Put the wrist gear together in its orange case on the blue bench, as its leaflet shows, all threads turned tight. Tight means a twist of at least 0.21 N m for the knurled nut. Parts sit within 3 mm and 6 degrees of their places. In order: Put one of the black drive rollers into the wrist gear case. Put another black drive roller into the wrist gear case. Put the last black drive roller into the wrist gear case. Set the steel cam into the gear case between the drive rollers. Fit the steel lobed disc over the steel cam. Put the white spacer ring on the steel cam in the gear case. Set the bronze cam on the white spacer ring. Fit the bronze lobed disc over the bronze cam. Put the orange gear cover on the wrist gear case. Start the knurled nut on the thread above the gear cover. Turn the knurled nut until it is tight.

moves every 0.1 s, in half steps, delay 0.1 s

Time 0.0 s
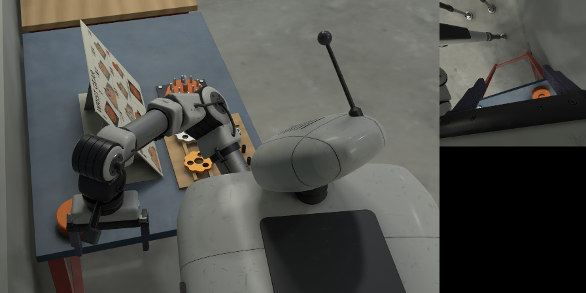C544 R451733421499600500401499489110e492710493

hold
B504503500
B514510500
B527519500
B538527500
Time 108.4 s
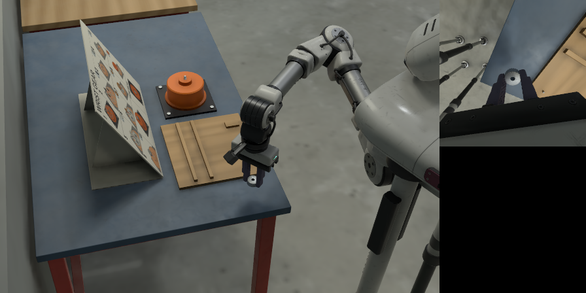C544 R523788522500600501416500555027e577735592

R461444582500468500500
R456464594500458500500
R454484600500456500500e526508509
R454494603500458500500e523502507
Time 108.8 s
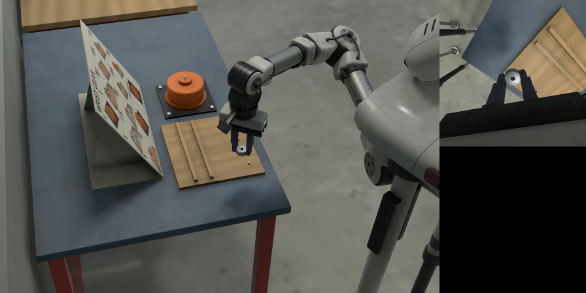C544 R515778539500600500406500533027e583736595

R454498603500460500500e515504505
R451500603500460500500e510494501
R451502603502460501500e504492498
R451500603502460501500
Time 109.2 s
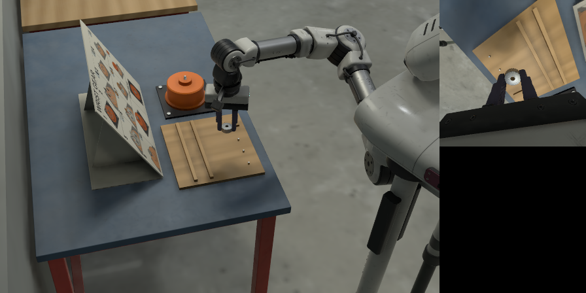C544 R505777560501600500400501505027e586736596

R451500603500460503500
R451500606502462501500
R451502603502462501500e474500494
R451502603500460500500e469486487
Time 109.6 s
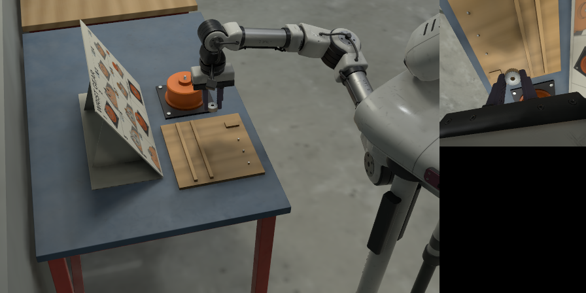C544 R496777582501600500403501477027e583739596

R451500603502460501500
R450500605502460501500
R450502602502456501500
R454502597502454501500
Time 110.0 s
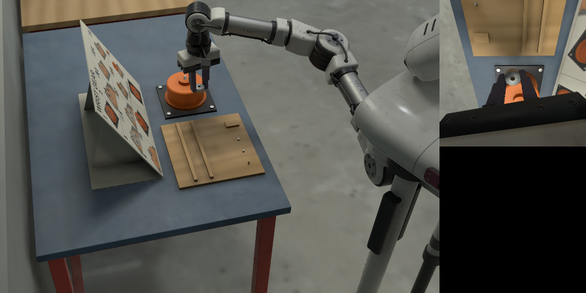C544 R487777603501600500413501451027e575738593

R460504584503462503500
R464504569503472503500
R473506553503484500500
R479506540
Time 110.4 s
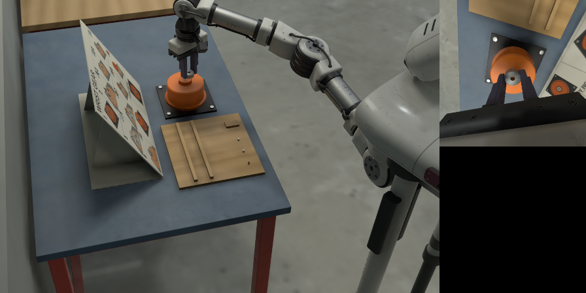C544 R479778619500600500428500431027e562740587

R486506522
R493502508502500501500
hold
hold
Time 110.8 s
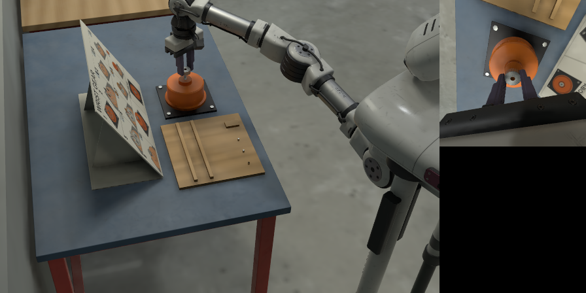C544 R477779623501600501429501430027e555740583

hold
R498504499
R498508499
R497512500
R497512500
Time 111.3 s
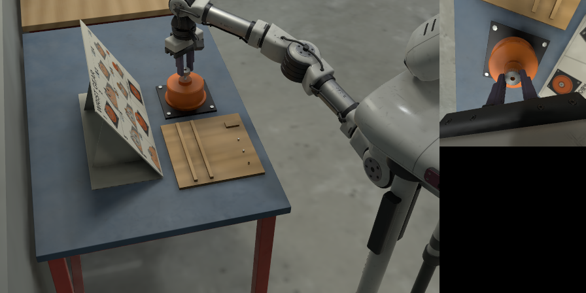C544 R477780623501600501429501430027e556741584

R498512499
R500512500
R500512500
R500512500
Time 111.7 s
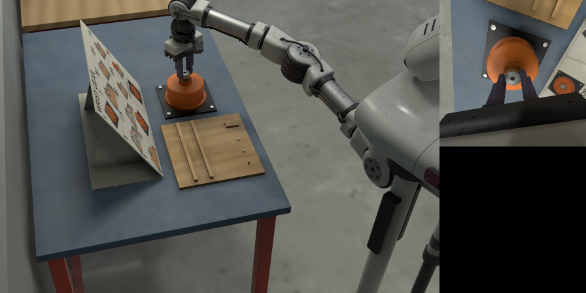C544 R477782623501600501429501430027e556742584

R500510500
R499508502
hold
R499500502
hold
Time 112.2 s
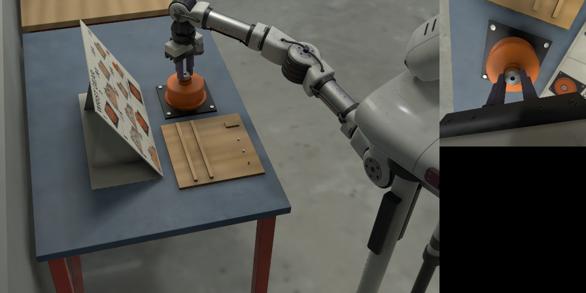C544 R477783623501600501429501430027e556743584

hold
hold
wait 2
R500500500502546501500
R500500500502592501500
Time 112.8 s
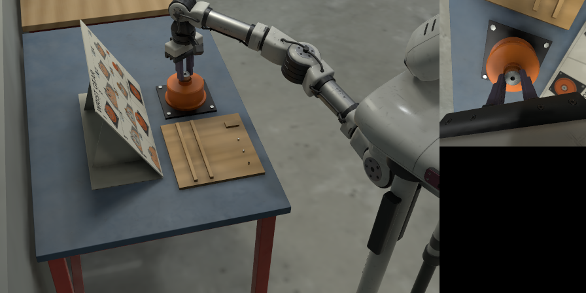C544 R477783623501600501429501430027e556743584

R500502500500616500500
R500502500500618500500
R500502500500618500500
R500500500500616500500
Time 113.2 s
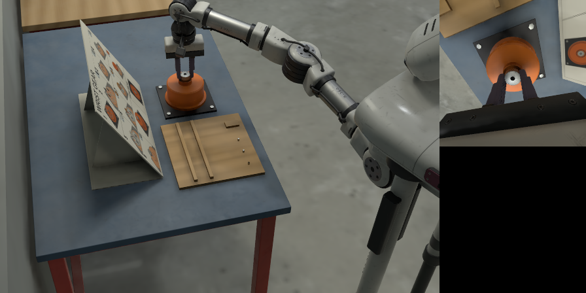C544 R477783623501600501400501495027e556742585

R500500500500616500500
R500502500500618500500
R501502498500618500500
R501502498500618500500
